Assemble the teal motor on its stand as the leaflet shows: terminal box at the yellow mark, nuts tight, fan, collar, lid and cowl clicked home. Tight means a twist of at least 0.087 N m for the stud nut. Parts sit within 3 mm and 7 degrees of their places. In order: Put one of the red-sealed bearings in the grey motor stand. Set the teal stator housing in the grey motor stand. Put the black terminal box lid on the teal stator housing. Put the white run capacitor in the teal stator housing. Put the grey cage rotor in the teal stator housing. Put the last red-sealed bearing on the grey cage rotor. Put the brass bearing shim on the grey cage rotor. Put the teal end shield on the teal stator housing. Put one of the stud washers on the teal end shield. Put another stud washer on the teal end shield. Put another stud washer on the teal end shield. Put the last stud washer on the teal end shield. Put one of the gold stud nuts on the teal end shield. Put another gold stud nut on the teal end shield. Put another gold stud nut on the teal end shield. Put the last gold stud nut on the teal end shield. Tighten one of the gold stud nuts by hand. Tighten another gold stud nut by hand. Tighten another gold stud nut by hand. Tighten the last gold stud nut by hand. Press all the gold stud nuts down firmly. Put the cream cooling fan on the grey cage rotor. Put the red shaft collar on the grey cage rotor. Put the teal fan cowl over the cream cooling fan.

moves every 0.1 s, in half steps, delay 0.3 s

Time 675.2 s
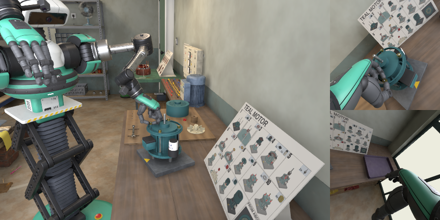C520 R419527389499600501580501440096t515488623i521606624m504606625r487607622l472604602e327517381 L485593464500600500400500506004t520467606i518441608m507455564r490459556l478459551e471520547

L500500500
L500494500
L500486500i500499501
L502482500t499500500m500501503r500500503l500501502
L500484500t498500500m500501506r500501504l500501503
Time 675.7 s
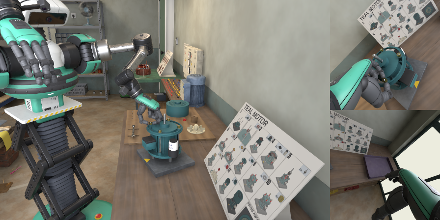C520 R419527390499600501580501440096t515488623i521606624m504606625r487607622l472604602e327517381 L484594464500600500400500506007t520468606i518439607m507455564r490459556l478459551e471520546

L500490500i500501500m500501507r500499505l500501506
Lm500500506r500500506
Lm500500504
Lr500501503l500500502
